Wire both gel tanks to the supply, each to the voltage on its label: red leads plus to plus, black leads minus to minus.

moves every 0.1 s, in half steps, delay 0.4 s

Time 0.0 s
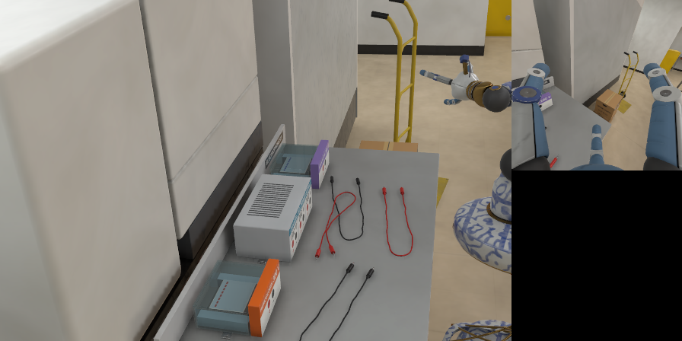C528 R636680722469507595589537526142t500418647i571541647m429541647e734668684

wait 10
R500504500t500506500i495497500m505497500
R500506500t500512500i490494500m510494500
R500504500t500511500i490494500m510494500
Rt500509499i491495499m509495499
Rt500506500i491495500m509495500
Rt500505500i490495500m510495500
Rt500506500i490494500m510494500
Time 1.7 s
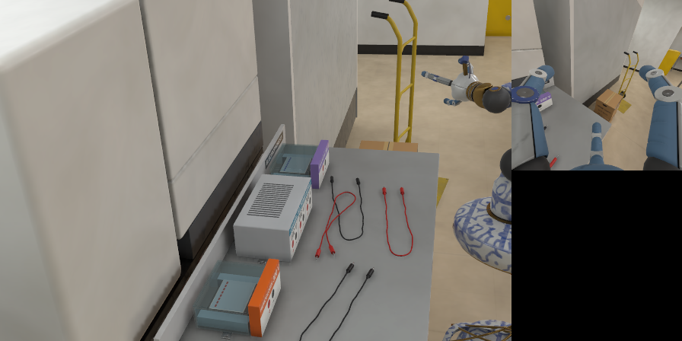C528 R636680722469507595589537526130t500427647i563536647m437536647e734668684

Rt500507500i490494500m510494500
Rt500508500i490494500m510494500
Rt500508500i490494499m510494499
Rt500508500i490494495m510494495 B499504502
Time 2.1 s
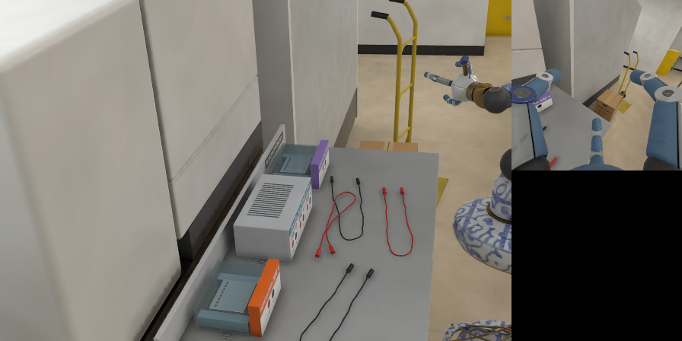C528 R636681722469507595589537526108t500435647i552530647m448530647e734668684

Rt500508500i490494491m510494491 B498511506
Rt500508500i489494487m511494487 B497518510
Rt500510497i490494490m510494490 B495524513
Rt500512492i490494494m510494494 B494530516
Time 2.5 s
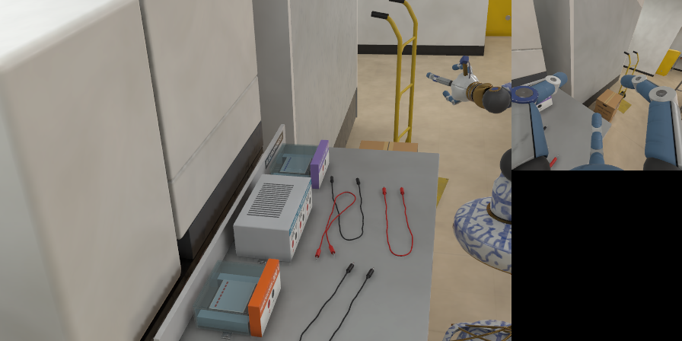C528 R636681722469507595589537526083t500445647i540523646m460523646e734668684

Rt500512489i491495498m509495498 B493535519
Rt500512489i495497500m505497500 B492539521
Rt500510493i496498500m504498500 B491541523
Rt500508496i496498500m504498500 B491543524
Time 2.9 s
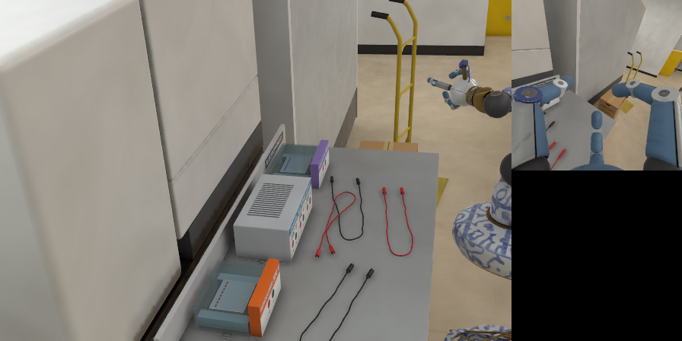C528 R632681711466507594588537529054t500456645i527515633m473515633e731668678

Rt500506499i497498500m503498500 B491544524
Rt500505500i498499500 B491543523
Rt500505500 B492540522
Rt500503499i498499499m502499499 B492537521
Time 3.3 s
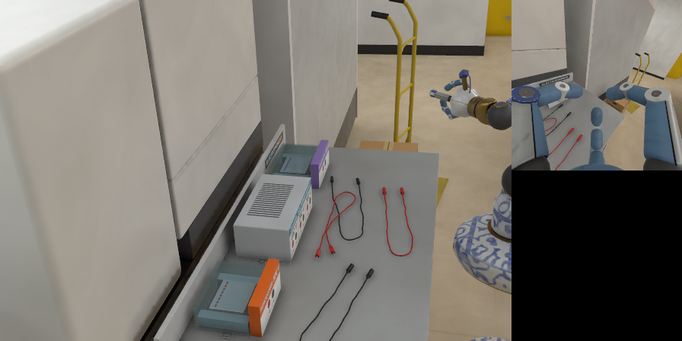C528 R624681689460507591586537535034t500471633i520511633m480511633e726668664

Rt500506498i493496496m507496496 B493534519
Rt500501500i498499499m502499499 B494528515
Rt500504498i495497497m505497497 B496522512
Rt500499501i504502502m496502502 B497516509
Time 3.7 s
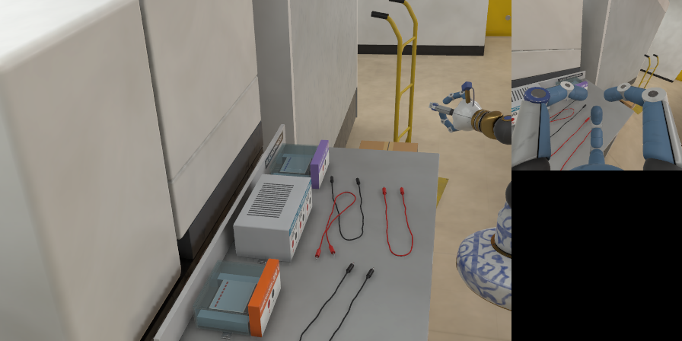C528 R618680666453507588583537541026t500478633i517510633m483510633e720668647

B498510505
hold
hold
hold
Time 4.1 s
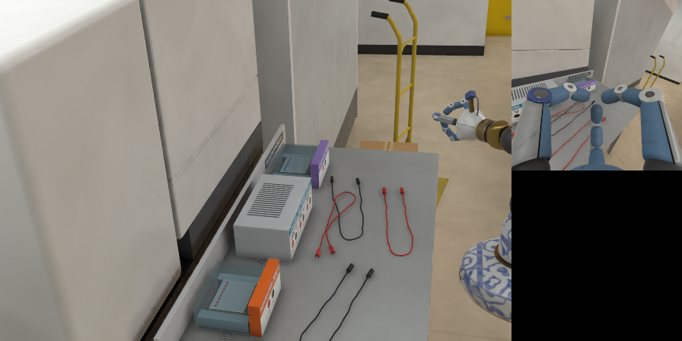C528 R615680651450507586581537545016t500481631i513507630m487507630e718668636

hold
hold
R498500500498500500500
R494500498494502504500
